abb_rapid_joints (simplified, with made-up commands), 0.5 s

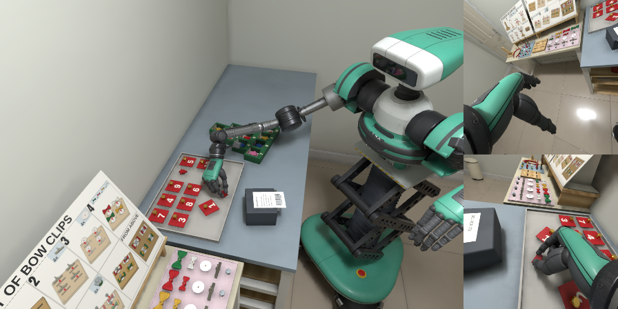R joints 61 23 -24 53 69 -72 -21, 665 -185 32, -20 37 -91, 87 49 0, 4, tips 15 30 125, 16 55 126, 6 44 68, -10 40 60, -21 40 55. L joints 77 119 -37 131 107 -71 21, 364 380 319, -1 0 -100, -100 1 1, 96, tips 15 12 123, 21 -106 124, 4 -106 125, -13 -107 122, -28 -104 102. Torso joints 190. Base. Camera 982 585 928, -32 -69 -64, -91 42 0
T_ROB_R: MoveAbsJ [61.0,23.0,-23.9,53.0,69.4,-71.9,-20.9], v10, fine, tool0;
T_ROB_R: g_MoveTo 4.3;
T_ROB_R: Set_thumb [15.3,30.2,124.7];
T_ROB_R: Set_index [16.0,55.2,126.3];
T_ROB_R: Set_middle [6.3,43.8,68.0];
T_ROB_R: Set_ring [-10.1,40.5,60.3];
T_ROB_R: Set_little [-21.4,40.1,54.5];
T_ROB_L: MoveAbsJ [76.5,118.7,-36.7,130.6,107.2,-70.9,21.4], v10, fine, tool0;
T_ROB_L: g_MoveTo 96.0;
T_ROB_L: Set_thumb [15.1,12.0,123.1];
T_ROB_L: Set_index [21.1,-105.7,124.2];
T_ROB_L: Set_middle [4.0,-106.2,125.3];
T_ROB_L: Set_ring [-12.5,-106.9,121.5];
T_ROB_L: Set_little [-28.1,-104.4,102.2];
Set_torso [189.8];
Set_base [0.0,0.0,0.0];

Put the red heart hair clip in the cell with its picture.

T_ROB_R: MoveAbsJ [61.4,23.6,-23.8,54.5,69.3,-73.1,-19.4], v30, fine, tool0;
T_ROB_R: g_MoveTo 0.0;
T_ROB_R: Set_thumb [14.9,37.1,123.7];
T_ROB_R: Set_index [17.0,47.6,124.3];
T_ROB_R: Set_middle [6.3,43.8,67.4];
T_ROB_R: Set_ring [-10.0,41.5,59.2];
T_ROB_R: Set_little [-21.4,41.1,53.5];
Set_base [0.0,-0.1,0.0];
